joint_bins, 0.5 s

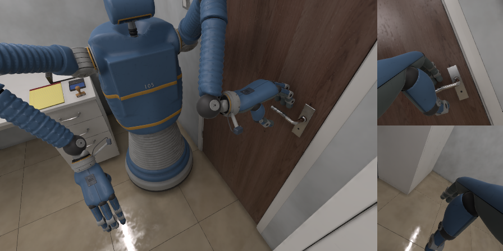R joints 134 41 4 130 7 35 -47, 568 -367 685, 5 4 -100, 100 4 5, 154, tips 26 -17 196, 37 167 198, 7 168 200, -22 168 194. L joints 134 -5 25 89 99 103 -30, 708 344 1027, 18 66 -73, 9 -75 -66, 72, tips 27 -26 198, 37 -124 199, 7 -124 199, -22 -125 194. Torso joints 110. Camera 1064 -232 1541, -63 32 -70, 47 88 -2

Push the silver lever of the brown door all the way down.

128 128 128 128 128 128 128 255 128 128 128 128 128 128 128 128 128 128 128 128 112 118 114 129 135 111 147 119 128 128 128 128 128 128 128 128 128 128 128 128 128
